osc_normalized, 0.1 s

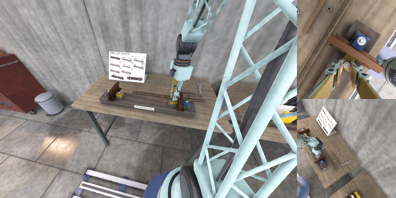R 514 -180 136, 0 0 -100, -99 11 0, 23. Base. Head -20 42. Camera 59 182 597, 70 -25 -66, -34 -94 0

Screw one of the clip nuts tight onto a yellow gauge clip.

[0.001, -0.001, -0.006, 0.000, 0.000, 0.173, 0.74, 0.000, 0.000, 0.000, 0.000, 0.000]
